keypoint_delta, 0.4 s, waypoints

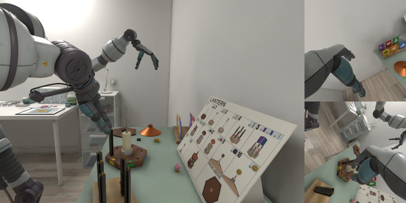R -156 188 529, 44 89 16, -33 -1 94, 18, tips 21 39 153, 34 77 155, 10 77 155. L -43 -27 1228, 0 100 0, -100 0 -7, 119, tips 21 14 152, 30 -130 154, 6 -130 154. Base. Camera 371, 0 18 98, 100 -2 0

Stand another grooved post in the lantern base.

R496498500492499445527499457t500500500i500500500m500500500 L500500500500500500500500500 B500500500
